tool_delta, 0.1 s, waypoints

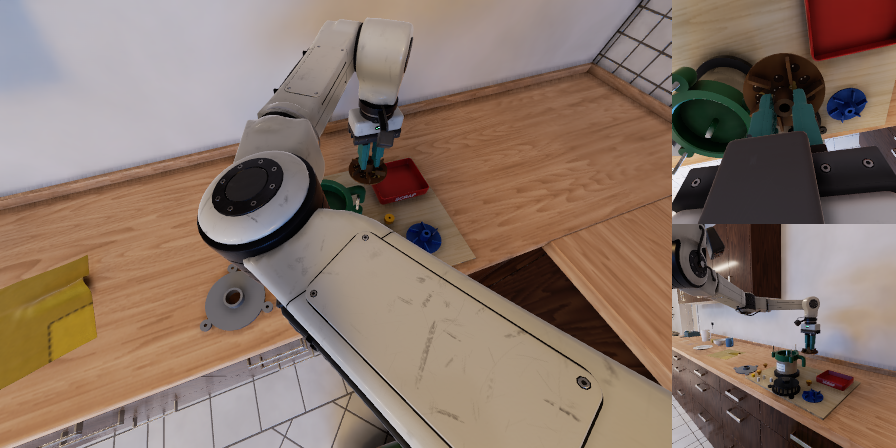R 76 412 419, 0 100 0, 97 0 26, 21. Base. Head -14 59. Camera 600, 0 86 52, 100 0 0

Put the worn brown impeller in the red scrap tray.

R532579519500501500479 B499500500 E500500
